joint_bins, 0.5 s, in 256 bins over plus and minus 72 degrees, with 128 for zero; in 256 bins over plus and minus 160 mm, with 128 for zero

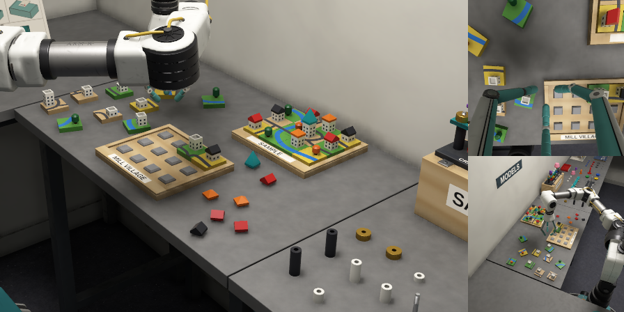R joints 99 49 -82 101 -86 100 -6, 517 -184 99, -1 0 -100, -53 -85 1, 38, tips 0 -25 200, 22 13 200, -22 13 200. Torso joints 276. Base. Camera -401 -1537 833, 56 67 -48, 77 -63 1

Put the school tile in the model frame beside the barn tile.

128 98 125 114 127 126 146 55 128 128 128 128 128 128 128 128 128 129 128 128 128
